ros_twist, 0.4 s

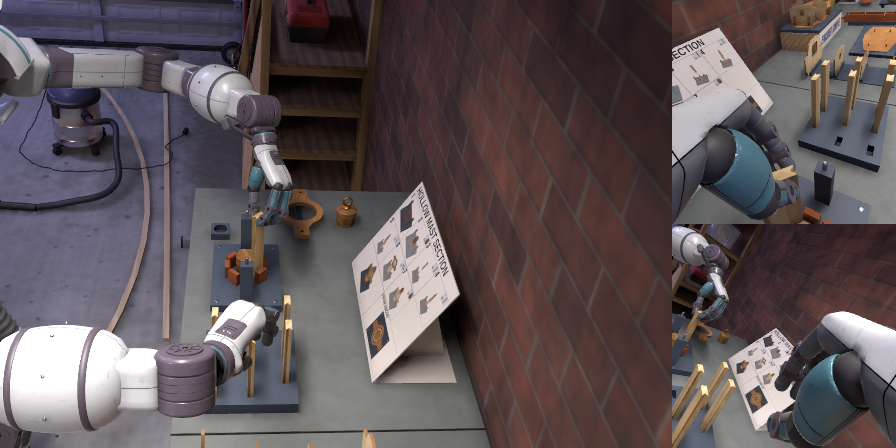R 736 -476 344, 21 46 -87, 38 78 50, 26, tips 21 35 153, 30 81 155, 6 81 154. L 693 83 211, -24 -32 -92, -76 65 -2, 7, tips 22 -44 153, 30 -72 154, 5 -71 154. Base. Camera 821 -1391 1273, 3 81 -59, 100 2 8

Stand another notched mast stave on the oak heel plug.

right_twist: {linear: {x: 0.000, y: 0.000, z: 0.000}, angular: {x: 0.00, y: 0.00, z: 0.00}}
right_gripper: {position: 0.026}
right_thumb: {thumb_x: 0.000, thumb_y: 0.000, thumb_z: 0.000}
right_index: {index_x: 0.000, index_y: 0.000, index_z: 0.000}
right_middle: {middle_x: 0.000, middle_y: 0.000, middle_z: 0.000}
left_twist: {linear: {x: -0.001, y: 0.001, z: -0.036}, angular: {x: 0.00, y: 0.00, z: 0.00}}
left_gripper: {position: 0.000}
left_thumb: {thumb_x: 0.000, thumb_y: 0.000, thumb_z: 0.000}
left_index: {index_x: 0.000, index_y: 0.000, index_z: 0.000}
left_middle: {middle_x: 0.000, middle_y: 0.000, middle_z: 0.000}
cmd_vel: {linear: {x: 0.000, y: 0.000}, angular: {z: 0.000}}
